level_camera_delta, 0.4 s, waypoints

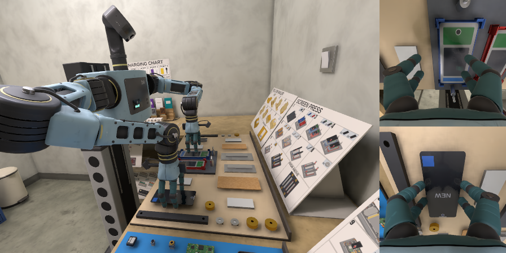R -88 384 486, 0 100 1, 19 -1 98, 62, tips 19 -39 131, 19 39 131, -19 39 131, -19 -39 131. L -8 356 812, 0 100 0, -20 0 -98, 79, tips 19 48 131, 19 -48 131, -19 -48 131, -19 47 131. Base. Camera 410, -3 29 96, 100 9 0

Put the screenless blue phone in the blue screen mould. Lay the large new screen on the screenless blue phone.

R510476539499500500485t500502500i500496500m500495500r500503500 L510499599500500500499t500501500i500501500m500500500r500501500 B500500500
